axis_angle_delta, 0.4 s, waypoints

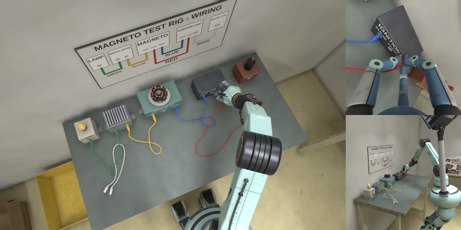R 542 -299 943, 70 0 -71, 35 -87 35, 9, tips 0 -13 146, 9 5 144, -12 7 147. Base. Camera 180 115 2003, 29 -13 -95, -38 -93 1

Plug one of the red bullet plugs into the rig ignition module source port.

position: 2.2 -0.1 -1.0; rotation: -0.62 -0.75 -0.23 0.1; gripper: 0.0; thumb: 0.0 0.2 -0.1; index: 0.0 0.0 0.0; middle: 0.2 -0.3 -0.1
base: 0.0 0.0 0.0
